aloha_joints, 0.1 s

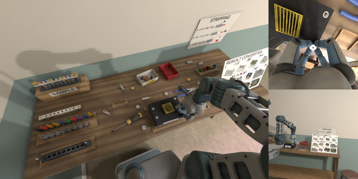R joints -37 -26 -4 133 0 52 90, 312 335 104, 0 0 -100, 89 -46 0, 17, tips 0 -18 157, 17 0 156, 0 18 157, -19 0 157. Torso joints 578. Base. Head 70 58. Camera -36 229 696, 18 50 -85, 94 -34 0
[-0.647, -0.452, -0.078, 2.315, -0.001, 0.902, 1.575, 0.11, 0.000, -0.018, 0.157, 0.017, 0.000, 0.156, 0.000, 0.018, 0.157, -0.019, 0.000, 0.157, 0.578, 0.000, 0.000, 0.000, 1.220, 1.012]

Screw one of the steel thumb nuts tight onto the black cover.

[-0.646, -0.450, -0.084, 2.315, 0.000, 0.908, 1.585, 0.01, 0.000, -0.004, 0.150, -0.004, 0.000, 0.144, 0.000, -0.004, 0.145, 0.003, 0.000, 0.145, 0.578, 0.000, 0.000, 0.000, 1.219, 1.012]
